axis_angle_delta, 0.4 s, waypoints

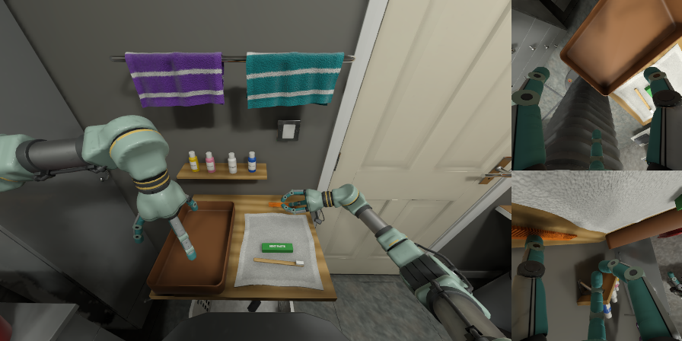R 614 -121 80, 24 89 -38, -56 45 70, 60, tips 0 -90 144, 10 6 146, -10 6 147. L 373 199 231, 0 -1 -100, 96 -27 0, 142, tips 0 82 147, 71 -41 147, -71 -41 147. Base. Head 0 35. Camera 113 1 597, 82 0 -58, 0 -100 0

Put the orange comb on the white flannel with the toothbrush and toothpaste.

right position: -0.6 0.0 -0.3; rotation: 0.23 0.97 -0.09 0.8; gripper: 7.4; thumb: 0.0 -2.5 -2.0; index: 0.0 0.0 0.0; middle: 0.0 0.0 0.0
left position: 0.1 0.0 0.0
base: 0.0 0.0 0.0
head: -0.1 0.0
